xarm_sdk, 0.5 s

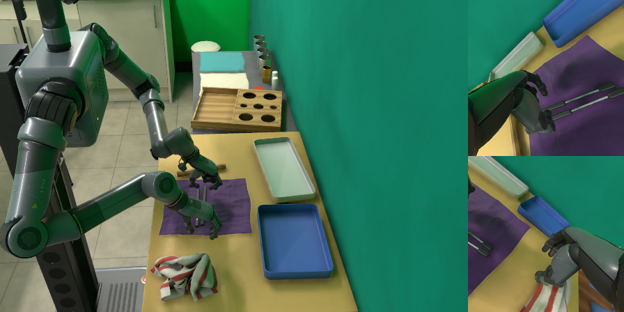R 411 -238 108, 1 0 -100, 100 -1 1, 44, tips 17 16 123, 26 77 125, 6 77 125, -15 77 121. L 422 13 52, -16 1 -99, -98 -14 16, 18, tips 17 -22 108, 26 -71 109, 6 -44 75, -13 -40 66. Base. Camera 425 -1170 1077, 7 80 -60, 100 -8 1
right.set_servo_cartesian([410.9, -238.5, 108.0, 179.6, 0.3, 89.2])
right.set_gripper_position(391)
right.move_thumb(16.7, 16.3, 123.2)
right.move_index(26.3, 77.1, 124.6)
right.move_middle(5.6, 76.7, 124.6)
right.move_ring(-15.3, 77.2, 121.2)
left.set_servo_cartesian([421.9, 13.3, 51.6, 170.7, 2.1, -82.4])
left.set_gripper_position(164)
left.move_thumb(17.0, -22.4, 107.8)
left.move_index(26.1, -70.5, 109.0)
left.move_middle(5.6, -44.1, 74.6)
left.move_ring(-13.1, -40.5, 66.3)
base.move(0.0, 0.0, 0.0)

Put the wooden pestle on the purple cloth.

right.set_servo_cartesian([410.8, -238.2, 108.2, 179.6, 0.3, 89.2])
right.move_thumb(17.0, 15.8, 123.6)
right.move_index(26.3, 76.4, 124.8)
right.move_middle(5.6, 76.6, 124.7)
right.move_ring(-15.6, 77.0, 121.2)
left.set_servo_cartesian([420.7, 24.1, 66.7, 176.4, 0.0, -90.8])
left.set_gripper_position(169)
left.move_thumb(17.0, -21.9, 108.1)
left.move_index(25.9, -71.5, 109.4)
left.move_middle(5.6, -44.3, 74.8)
left.move_ring(-13.2, -40.5, 66.3)
